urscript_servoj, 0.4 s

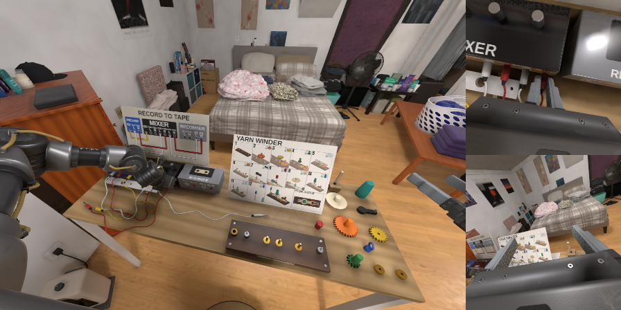R joints -33 58 50 144 -31 -19 -85, 448 -418 1149, 96 26 -7, 24 -95 -18, 110. L joints 90 51 -122 103 -42 -31 -51, 578 387 825, 47 8 -88, -7 -99 -12, 13. Torso joints 737. Base. Camera 138 12 1442, 74 11 -66, 15 -99 0
servoj([-0.5730, 1.0041, 0.8799, 2.5175, -0.5451, -0.3282, -1.4755]) # right
rq_move(0) # right
servoj([1.5716, 0.8848, -2.1318, 1.7967, -0.7315, -0.5414, -0.8902]) # left
rq_move(226) # left
set_torso([0.737])
set_base([0.000, 0.000, 0.0000])

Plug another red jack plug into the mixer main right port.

servoj([-0.5660, 1.0105, 0.8668, 2.5119, -0.5412, -0.3323, -1.4775]) # right
servoj([1.5648, 0.8688, -2.1256, 1.7589, -0.7180, -0.5306, -0.9028]) # left
rq_move(254) # left
